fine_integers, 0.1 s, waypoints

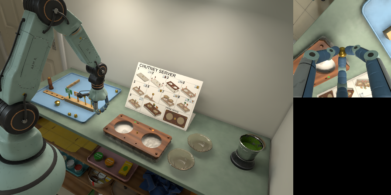R 366 -51 122, 0 1 -100, 93 36 1, 13, tips 0 -14 146, 13 8 146, -12 7 146. Base. Camera -316 -653 831, 74 36 -56, 48 -88 7
36620,-5069,12231,-17765,-25888,-160,1298,0,-1449,14613,1289,765,14636,-1203,713,14612,0,0,0

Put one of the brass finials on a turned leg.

34972,-10956,10162,-18333,-25517,56,141,0,19,13833,-599,-433,13441,579,-288,13517,32,-17,7
